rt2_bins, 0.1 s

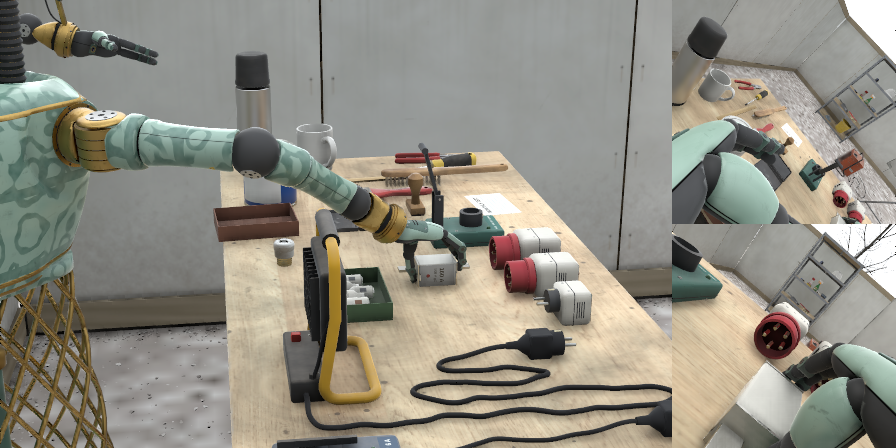R 480 -508 26, 31 -9 -95, 68 -67 29, 67, tips 13 0 105, 18 85 106, 4 75 105. L 370 76 342, -1 -99 -11, -95 -3 32, 81, tips 13 10 103, 18 -89 104, 3 -89 105. Camera -959 -1463 718, 73 59 -33, 63 -78 -2

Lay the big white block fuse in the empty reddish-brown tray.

0 128 128 128 128 128 128 111 129 138 125 127 120 128 128 125 127 128 128 128 128 128 128 0 128 128 128 128 128 128 128 128 128
